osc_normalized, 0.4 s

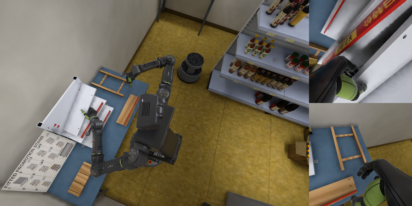R 360 -304 322, -9 37 -93, 67 -67 -33, 50, tips 15 14 124, 24 79 126, 6 79 125, -10 40 66, -21 39 60. L 589 59 308, 97 -22 10, -1 36 93, 6, tips 15 -37 124, 18 -57 124, 4 -57 125, -12 -57 121, -28 -55 109. Base. Camera -3 243 1394, 8 -40 -91, -93 -37 8

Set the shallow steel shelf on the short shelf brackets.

[0.000, 0.000, 0.000, 0.000, 0.000, 0.000, -0.04, 0.000, 0.000, 0.000, 0.000, 0.000, 0.000, 0.000, 0.000, 0.000, 0.000, 0.000, 0.000, 0.000, 0.000, 0.000, -0.004, 0.002, 0.052, 0.000, 0.000, 0.000, 1.00, 0.000, 0.000, 0.000, 0.000, 0.000, 0.000, 0.000, 0.000, 0.000, 0.000, 0.000, 0.000, 0.000, 0.000, 0.000, 0.000, 0.000, 0.000]
